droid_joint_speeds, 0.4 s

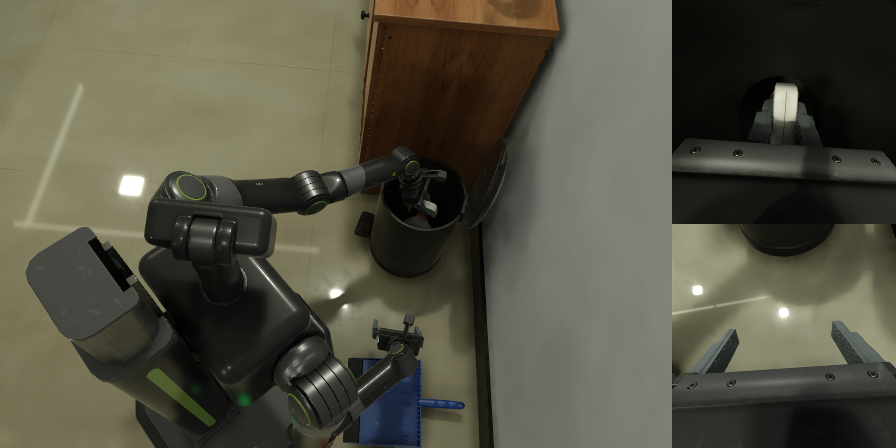R joints -9 2 94 35 -59 127, 430 -165 137, 47 45 -76, 65 -75 -4, 110. L joints 55 -3 32 -153 67 -54, 708 25 272, 22 -41 -88, -88 -47 0, 24. Torso joints 189. Camera -46 -358 1649, 33 33 -89, 76 -65 4

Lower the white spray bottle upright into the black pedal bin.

[0.00, 0.00, 0.00, 0.00, 0.00, 0.00, 0.00, 0.01, 0.00, -0.04, 0.01, -0.01, -0.01, 0.50, 0.000]
